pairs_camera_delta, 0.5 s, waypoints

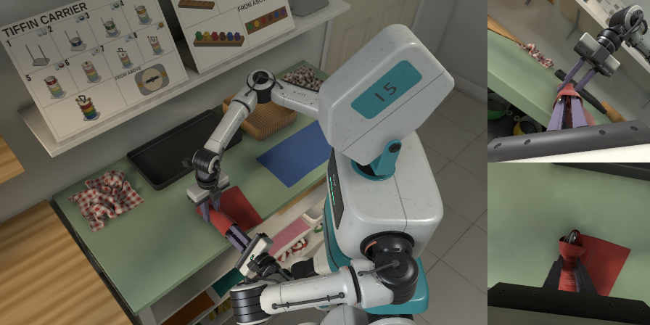R -107 170 1393, 0 67 74, 75 -49 44, 27. L -60 197 1356, -65 -56 51, 51 -82 -26, 12. Base. Camera 1942, 0 -67 -74

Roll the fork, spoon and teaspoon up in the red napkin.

R: position x=-5 y=-4 z=+5 rotation rx=+0.2 ry=+0.1 rz=+0.0 grip=-1 | L: position x=+9 y=+6 z=-7 rotation rx=+2.0 ry=+1.6 rz=-1.7 grip=+1 | base forward=+0 left=+0 turn_left=+0.0
